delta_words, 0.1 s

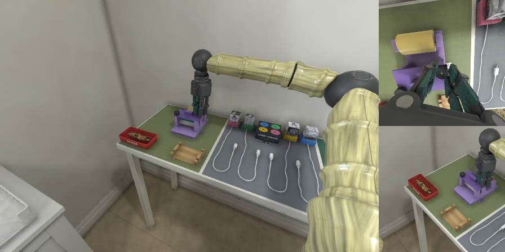R 52 384 698, 0 100 0, 66 0 -75, 25. Base. Head -25 34. Camera 496, 0 56 83, 100 0 0

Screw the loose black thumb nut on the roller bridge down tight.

R up 1 near 1 cw 2 open 11 B500500500 E500500
